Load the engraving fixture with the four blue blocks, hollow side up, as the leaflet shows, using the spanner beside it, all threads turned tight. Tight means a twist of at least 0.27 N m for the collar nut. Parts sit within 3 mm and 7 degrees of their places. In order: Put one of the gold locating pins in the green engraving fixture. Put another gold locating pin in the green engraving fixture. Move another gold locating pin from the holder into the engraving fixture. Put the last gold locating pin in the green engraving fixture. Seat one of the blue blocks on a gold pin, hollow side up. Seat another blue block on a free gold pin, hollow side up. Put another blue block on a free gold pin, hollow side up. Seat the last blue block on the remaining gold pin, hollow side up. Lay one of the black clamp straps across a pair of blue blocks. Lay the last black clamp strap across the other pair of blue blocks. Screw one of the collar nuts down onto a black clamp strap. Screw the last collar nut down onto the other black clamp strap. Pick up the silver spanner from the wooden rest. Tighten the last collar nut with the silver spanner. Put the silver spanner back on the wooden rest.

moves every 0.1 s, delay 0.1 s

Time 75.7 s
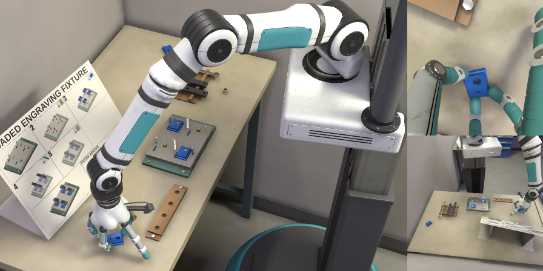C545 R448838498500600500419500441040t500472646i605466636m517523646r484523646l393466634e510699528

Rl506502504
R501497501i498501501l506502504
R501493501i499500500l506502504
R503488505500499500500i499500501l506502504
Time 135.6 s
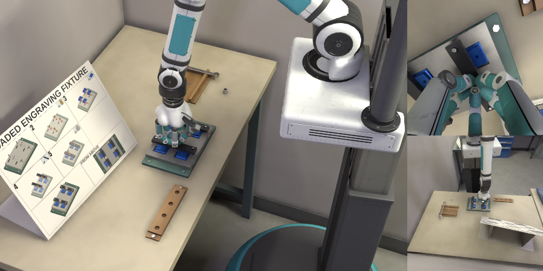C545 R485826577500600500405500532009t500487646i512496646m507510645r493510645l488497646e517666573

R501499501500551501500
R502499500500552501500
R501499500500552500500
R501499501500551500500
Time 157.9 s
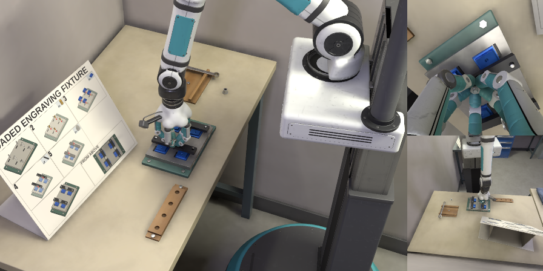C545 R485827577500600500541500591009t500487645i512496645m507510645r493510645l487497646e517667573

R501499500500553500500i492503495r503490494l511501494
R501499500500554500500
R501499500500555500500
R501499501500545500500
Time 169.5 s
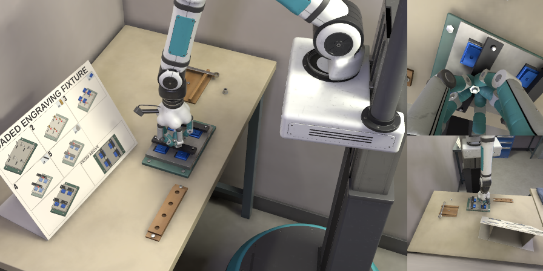C545 R486827577500600501579499561012t500487646i512493645m509509645r499516647l487498645e517667573

Ri493508495m491496495r496480492l510498495
hold
Rt500505498i495505496m494497497r499486494l508499496
R501499500t500502499i498502499m498499499r499495498l503500499
R501498500499498501500t500499500i501500500m500501500r500501500l499500500
R501498500499481500500m500501500r499501500
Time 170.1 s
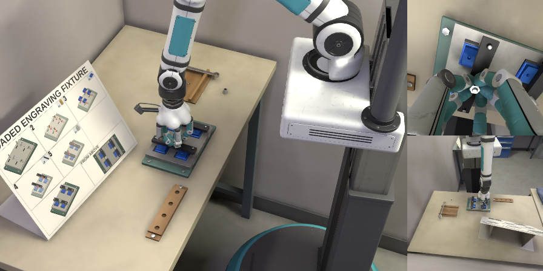C545 R485826577500600501584499554013t500486646i512493645m510509645r500517646l487498645e516667573

R501499500500462500500t500499500i501500500l499500500
R501499500500452500500t500499500m500501500r499501500l499500500
R501499501500454500500t500498500i502499500m501502500r499502500l498499500
R501499501500471500500
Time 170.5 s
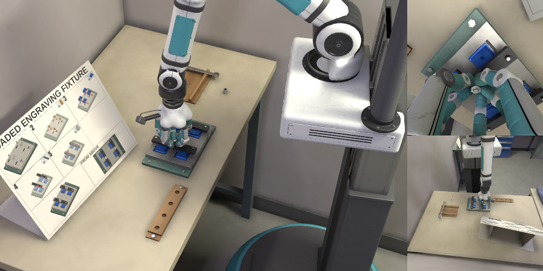C545 R485826577500600500543500590017t500485646i514493645m511510645r499518647l486498645e517667573

hold
Rt500498500i502500500m500502500r495500500l498498500
Rt500498501i503501501m500503501r493498500l498498501
Rt500497501i503501501m500504501r492498500l497497501
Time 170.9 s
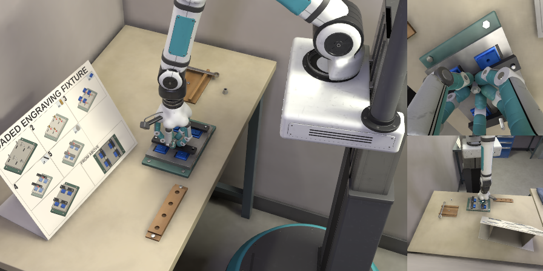C545 R485826577500600501527499596020t500483646i515492645m512512645r496519647l484496645e517667573

R501499501t500494501i506500501m502506501r492501500l494497501
R501498501t500494500i506499501m503506501l494497501
hold
Rr498501500
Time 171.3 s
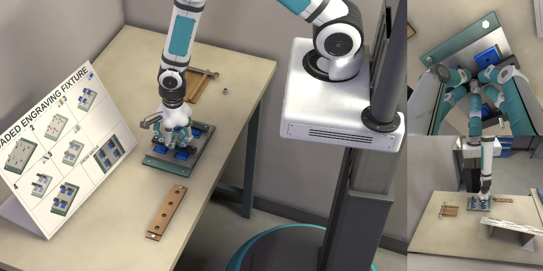C545 R485826577500600501528499596030t500477647i521493647m514518646r487519647l478493647e517666573

hold
R501498501
R501497501
R501496501
R501492500
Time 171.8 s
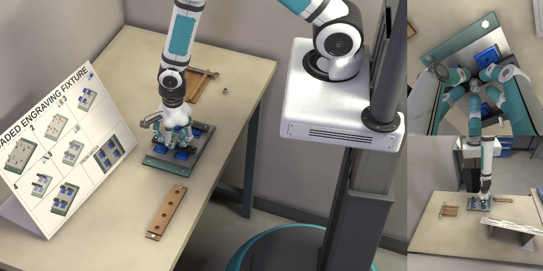C545 R485826577500600501528499596032t500475646i523492647m515519647r486519647l477493647e517666573

R502487501500499500500
R505482507500496500500
R509480516500492500500
R518488532500484500500
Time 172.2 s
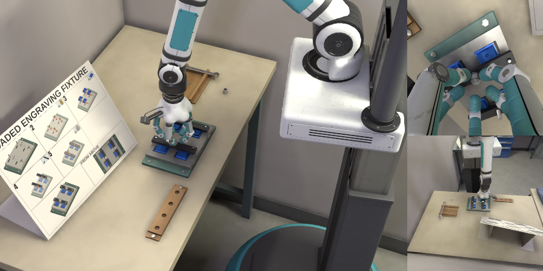C545 R486821578500600501525499597032t500475646i523492647m515519647r486519647l477493647e520662573

R526498546500477500500
R529503553500473500500
R529503554500472500500
R530503553500472500500
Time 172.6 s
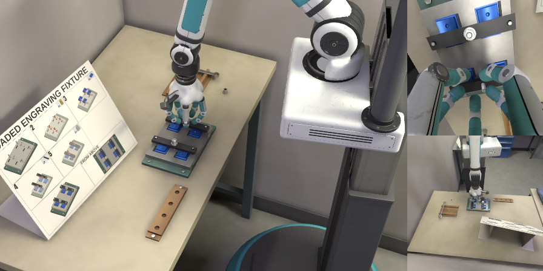C545 R495818595500600500495500600032t500475646i523492647m515519647r486519647l477492647e526659585

R530503553500472500500
R530503553501472500500
R529503554501472500500
R529503554501472500500
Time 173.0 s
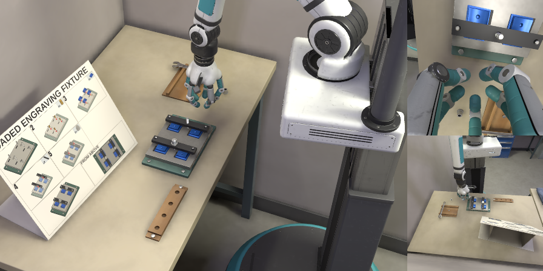C545 R507820615499600500460500591032t500475646i523492647m515519647r486519647l477492647e533660602

R529503553501472499500
R529504551501472499500
R526506547500475500500
R517514531500483500500
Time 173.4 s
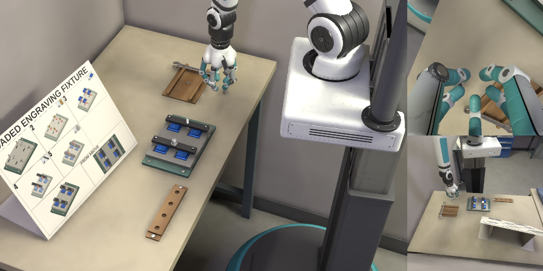C545 R521822641500600500423500564032t500475646i523492647m515519647r486519647l477492647e543663616

R508521514501492500500
R502520503501497499500
R501515500
R500508499501500500500
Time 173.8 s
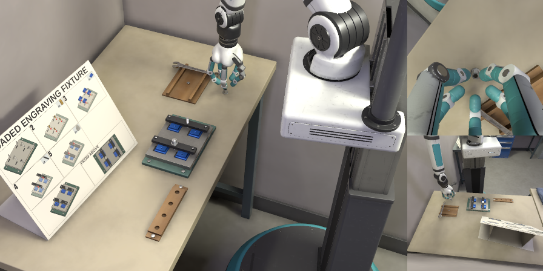C545 R525829650500600499414500550032t500475646i523492647m515519647r486519647l477492647e544670624

R501502499
hold
hold
hold
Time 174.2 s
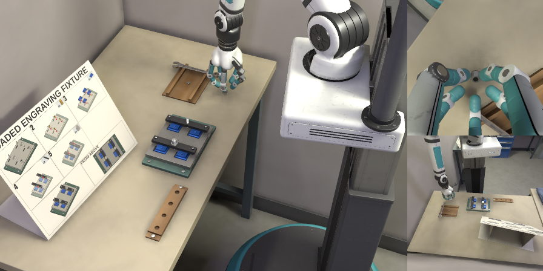C545 R525831650500600500414500550032t500475646i523492647m515519647r486519647l477492647e544671625

hold
hold
R501499498
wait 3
R500502500
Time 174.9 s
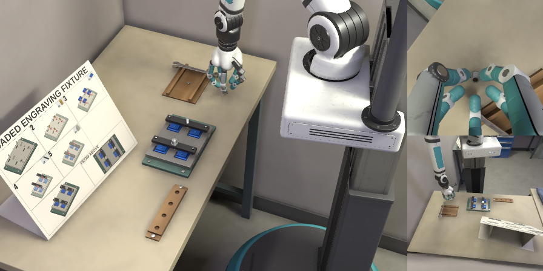C545 R525831649500600500414500550032t500475646i523492647m515519647r486519647l477492647e543671625

R500505500500499500500
R500509499
R501511499
R501510500
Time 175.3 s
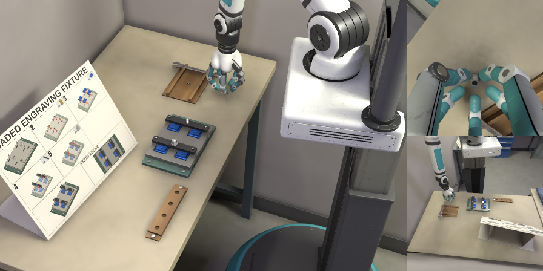C545 R525834649500600500413500549032t500475646i523492647m515519647r486519647l477492647e542674626

R501508500
hold
R501501499
hold
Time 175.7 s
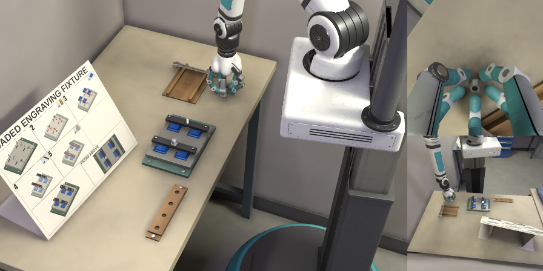C545 R525838649500600500413500550032t500475646i523492647m515519647r486519647l477492647e541677627

hold
Rt500501500i498501500m499499500r501499500l502501500
Rt500505500i494502500m496496500r503496500l506502500
Rt500508500i495502500m494493500r505493500l509503500
Rt500510501i494502500m497496500r503496500l506502500
Rt500505500i494502499m497495499r503495499l506502499
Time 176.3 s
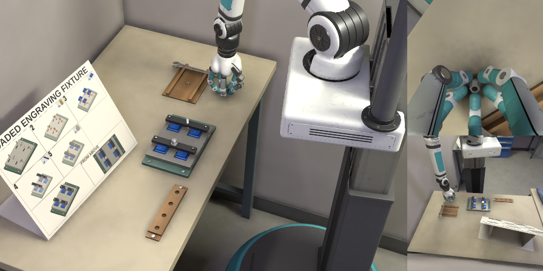C545 R525838649500600500413500550022t500481646i518494647m511515647r489515647l483494647e541677627

Rt500501500i498501499m499498499r501498499l503501499
Rt500503498i493503497m495493497r505494497l508503497
Rt500502500i499501500m499499500r501499500l501500500
Rt500501500l501500500
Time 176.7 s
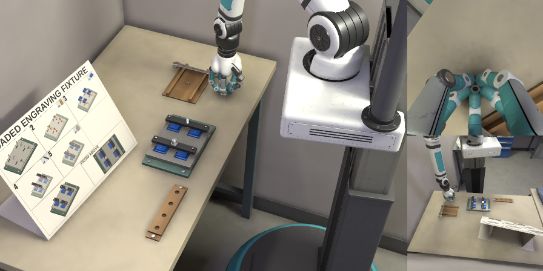C545 R525838649500600500413500550012t500486646i514496646m508511646r492511645l488496646e541677627

Rt500503498i496501497m497497497r502497498l505501497
Rt500506496i490503494m494492494r505493495l510503494
Rt500507496i490503494m494491494r506492494l511504493
hold
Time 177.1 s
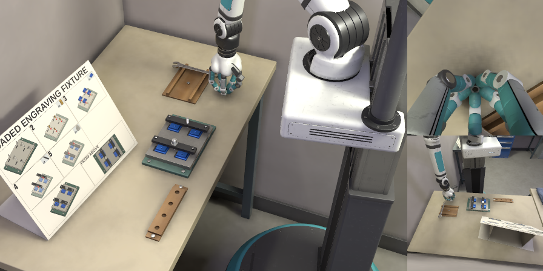C545 R525838649500600500413500550010t500487646i513496645m508511645r492511645l488496646e541677627

hold
R501496499
R501492499500499500500
R499487497500495500500
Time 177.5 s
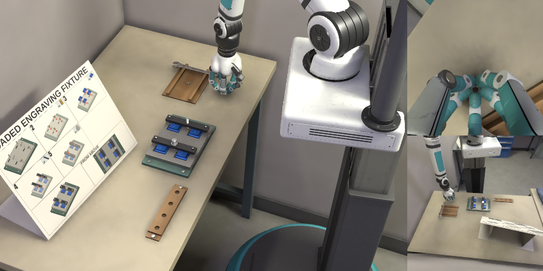C545 R525837649500600500413500549009t500487645i513496645m508511645r493510645l489496645e542676627

R497484492500489500500
R491483483500475500500
R486484474500462500500
R482485469500454500500
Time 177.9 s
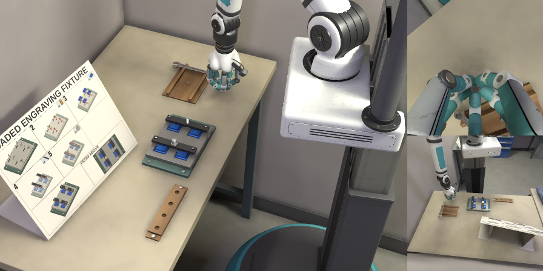C545 R522830644500600500403500524009t500487645i513496645m508511645r493510645l489497645e541671623

R481485468500451500500
R482485468500450501500
R482485468499450501500
R482485468499450500500
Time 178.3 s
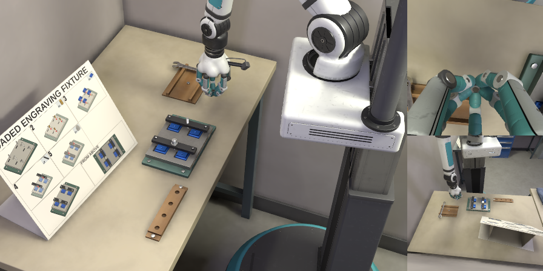C545 R514824631500600500412500453009t500487645i513496645m508511645r493510645l489497645e536665612

R482485468500450500500
R482486467500451500500m496492495r505494496l510502495
R481485468500451500500
R482485468500450500500
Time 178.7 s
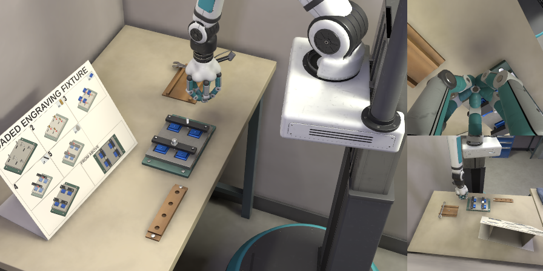C545 R505818617500600500467500406009t500487645i513496645m508511645r493510645l489496645e533659601

R482486469500450501500
R483487470499452501500
R484491473499457500500
R489502481500470500500
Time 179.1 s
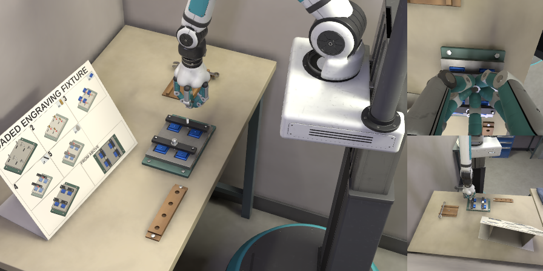C545 R497813603500600500538500408009t500487645i513496645m508511645r493510645l489496646e532655590

R495514490500484500500
R499518497499494500500
R500515500
R501508501
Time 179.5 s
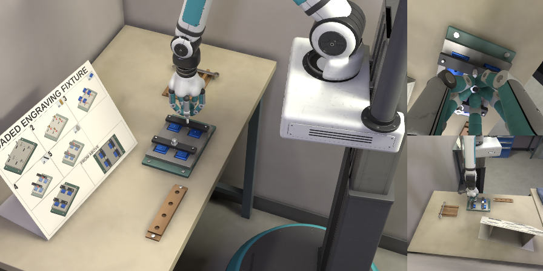C545 R495818599500600500558500418009t500487645i513496645m508511645r493510645l489496646e527659587

hold
hold
hold
R501500500
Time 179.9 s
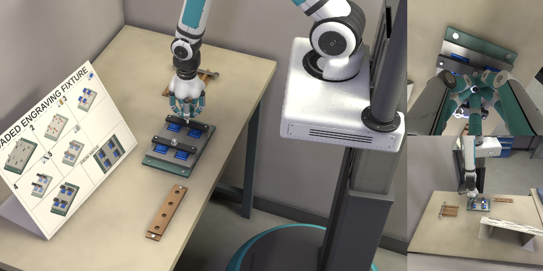C545 R495820599500600500557500418009t500487645i513496645m508511645r493510645l489496646e526660588

hold
R501500501
R501501502500499501500
R501503503500498501500
R501504502500499500500
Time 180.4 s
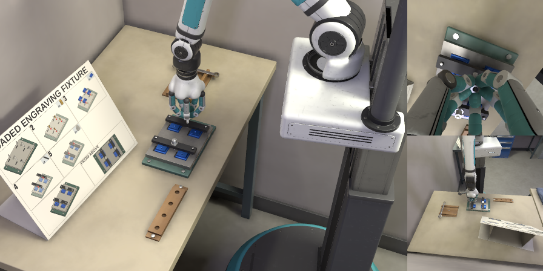C545 R495820600500600500557500418009t500487645i513496645m508511645r493510645l489496646e525661588

R501505500
R501505500
R501504500m497492495r504494496l510503493
R501504500
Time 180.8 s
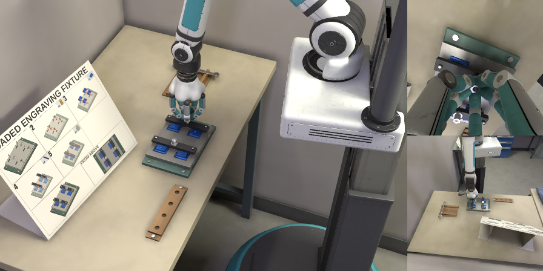C545 R495822600500600500559500419009t500487645i513496645m508511645r493510645l489496646e524663589

R501505500
R501505501
R501503501
R501501500
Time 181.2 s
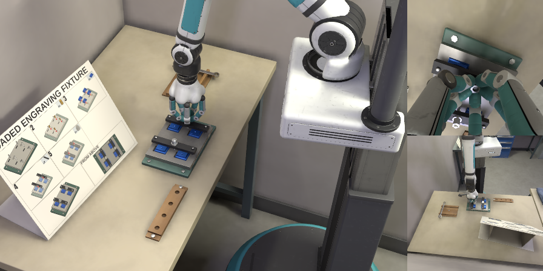C545 R495824600500600500559500419009t500487645i513496645m508511645r493510645l489496645e522665590

hold
Ri490504495m496492496l510502495
hold
R501500500500511500500
R501500500500532500500
R501500500500547500500
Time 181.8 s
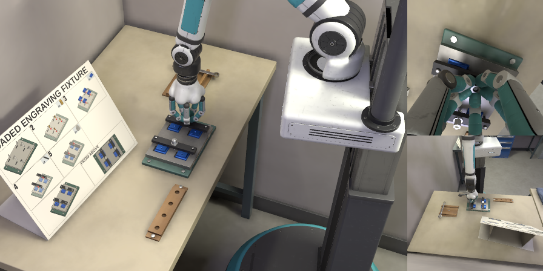C545 R494825600499600500553500415009t500487645i513496646m508511645r493510645l489496645e522665590

R501501500500552500500
R501501500499552500500
R501500500499553500500
R501500500500553500500
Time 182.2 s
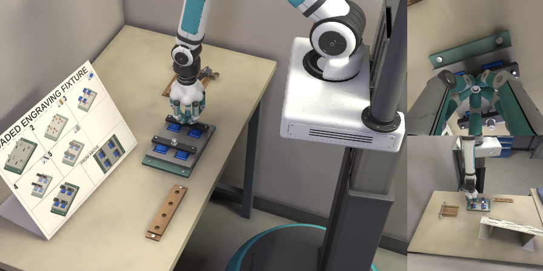C545 R494825600499600500484500401009t500487645i513496646m508510645r493510644l489496645e522665590

R501501500500552500500
R501501500500552501500
R501500500500553501500
R501500500500553500500
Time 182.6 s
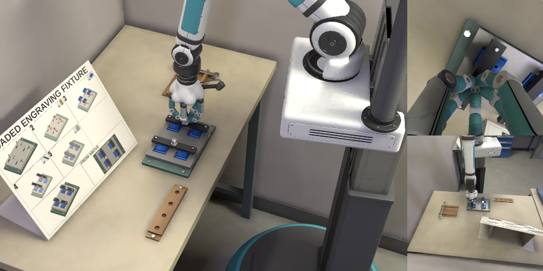C545 R495825600499600500420499441009t500487645i513496646m508510645r493510644l489496645e522665590

R501501500499553500500
R501501500499552500500
R500500500500552500500
R500501500500553500500
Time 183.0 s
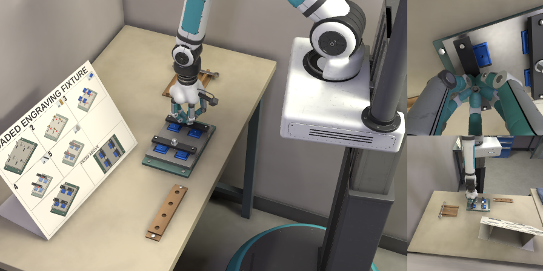C545 R495825600499600500401499514009t500487645i513496646m508510645r493510645l489496645e522665590

R500501500500553501500i490505493m495493495r503495497l511501494
R500500500500552501500
R500500500500552501500
R500501500500553500500
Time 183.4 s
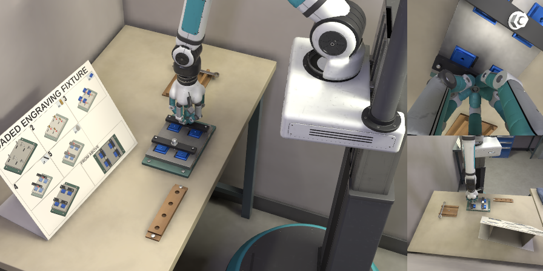C545 R495825600499600501439499579009t500487646i513496645m508510645r493510645l489496645e522665590

R500500500500553500500
R500500500500552501500
R500501501500552501500
R501500501499553501500
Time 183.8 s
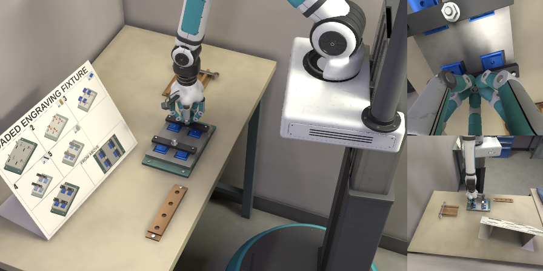C545 R495825600500600501512499599010t500487645i512496645m507511645r492510645l489496645e522665589

R501500501499555501500t500507496i491503495l511502494
R500501501500555500500
R500500500500555500500
R501500500500555500500
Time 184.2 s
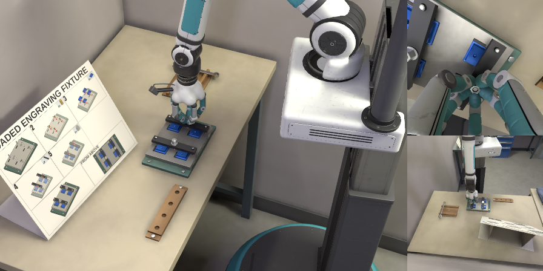C545 R495825600500600500579500561009t500488645i513496645m507511645r492510645l489496645e522665590

R501501501500554500500
R501500501500547500500
R501500501500528501500
hold
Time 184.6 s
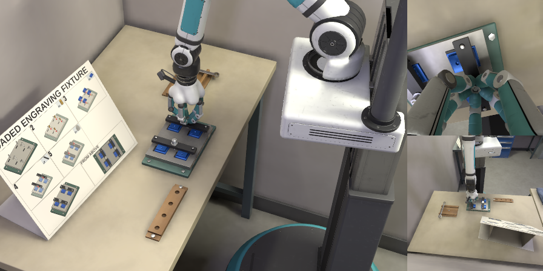C545 R494825600500600500599500488010t500488645i513496645m508511645r493511645l489496645e522665590

R501500500500501500500
hold
hold
Rt500504498i493502496m497494497r502496498l507501496
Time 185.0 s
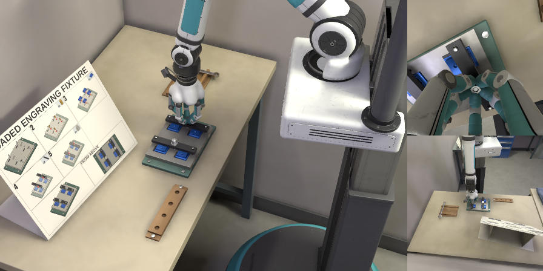C545 R494825600500600500598500479010t500488645i513496645m508511645r493511645l489496645e522665590

R501499501500496500500t500501499i498501499m499499499r501499499l502500499
R501499501500477500500t500499500i501500500m500501500r500501500l499500500
R501500500500458500500m501501500r500501500
R501500500500449500500t500499500i501499500r500501500l499500500
R501499501500447500500t500499500i501499500m501500500
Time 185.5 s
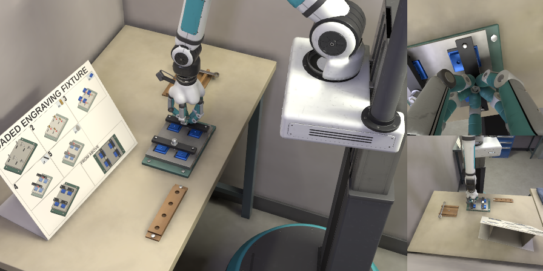C545 R494825600500600500599500511013t500487645i514496645m508513646r491512645l487496646e522665590

R501499501500446500500t500497500i502499500m502501500r499502500l498499500
R501499501500446500500t500498500m501501500r499502499l498500499
R501499500500447500500
R501499500500447500500t500499500r500501500l498500500
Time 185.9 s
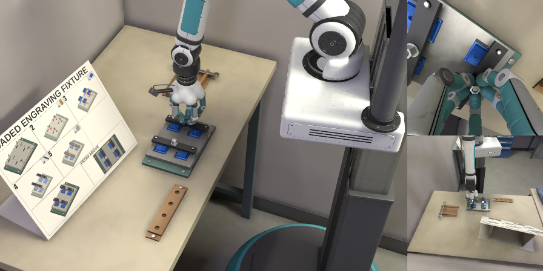C545 R494825600500600500561500579016t500484645i515495645m510513646r491513645l486495646e522665590

R502500500500447500500t500498501i502499501m501501500r499501501l497499501
R502500500500447500500t500497501m501502501
R501499500500447500500i502499501r499501501l498499501
R501499501500447500500m501501501r499501501
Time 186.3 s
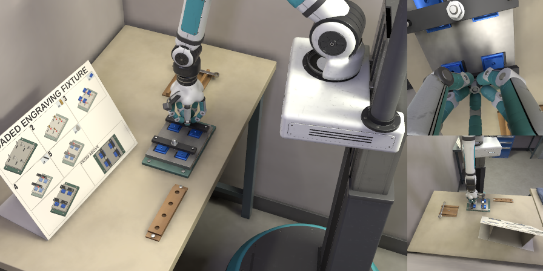C545 R495825600500600500487500599019t500482646i517495646m510514646r490515645l483495646e522665590

R501499501500448500500
R501500500500449500500l499500500
R501499500500450500500
R501499500500449500500
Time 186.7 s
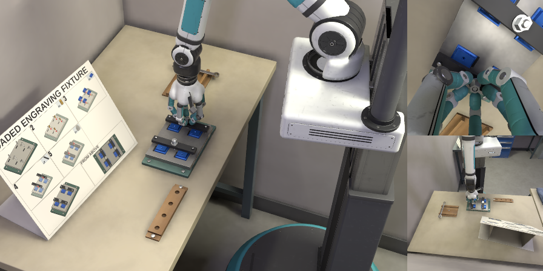C545 R495825600500600500421499561022t500481646i518494646m511515647r489515646l482494646e522665590

R501499500500449500500
R501500500501449500500
R501500501501449500500
R501499500500449500500
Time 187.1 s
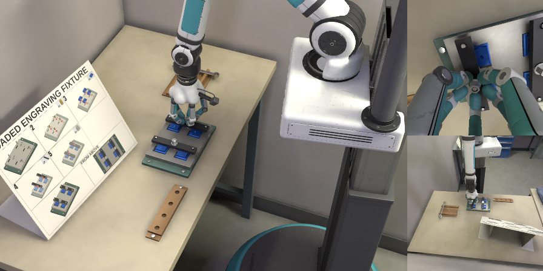C545 R494825600499600500400499490022t500481646i518494646m511515647r489515646l482494646e522665590

R501499500500449500500
R501499501500450500500
R501499501500449500500
R501499500500448500500
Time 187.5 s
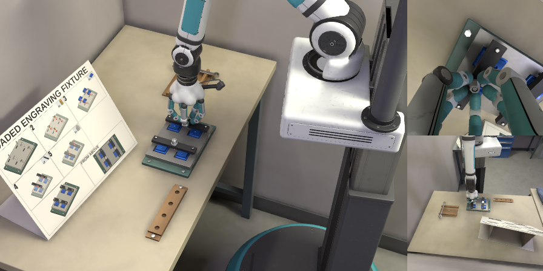C545 R495825600499600500434500424022t500481646i518494646m511515647r489515646l482494646e522665590

R501499500500447500500
R501500500500446500500
R501500500500452500500
R501499500500471500500
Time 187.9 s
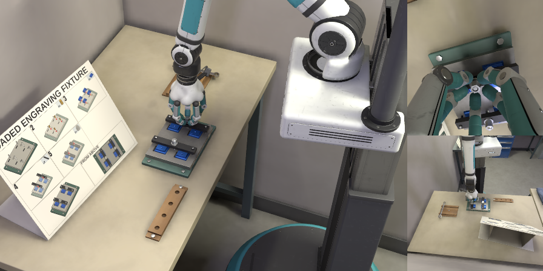C545 R494825600500600500507500400022t500481646i518494646m511515647r489515646l482494646e522665590

hold
hold
hold
hold
R501500501
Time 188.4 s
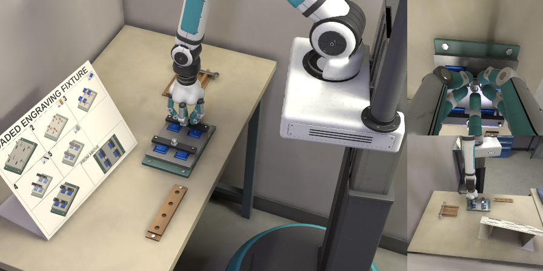C545 R494825600500600500532500405022t500481646i518494646m511515647r489515646l482494646e522665590

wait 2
R501499501
Rt500503500i497501500m498497500r502497500l503501500
R501500501t500504500i496501500m497496500l504501500
Rt500504500i496501500m497496500r502496500
R501500500500503501500t500501500i499500500m499499500r500499500l501500500
